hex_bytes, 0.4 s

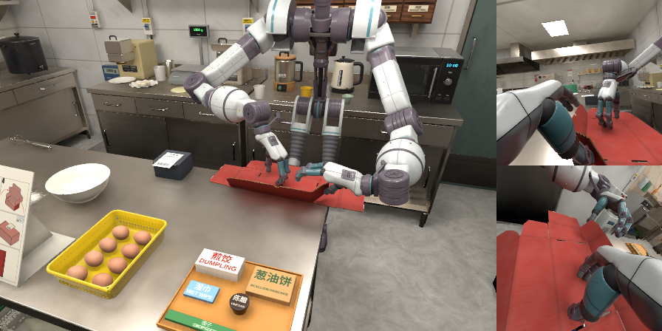R 91 637 1069, -5 100 8, 51 9 -85, 64, tips 21 15 153, 30 100 154, 6 101 155. L 211 573 899, -49 66 57, 81 58 2, 100, tips 20 2 153, 30 -118 154, 5 -117 154. Base. Camera 1464, -1 49 87, 100 2 0

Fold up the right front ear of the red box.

8008008008008008007038008008008008008008037F37F687C5A6A508746899642A180D800804800800800800800800800800800
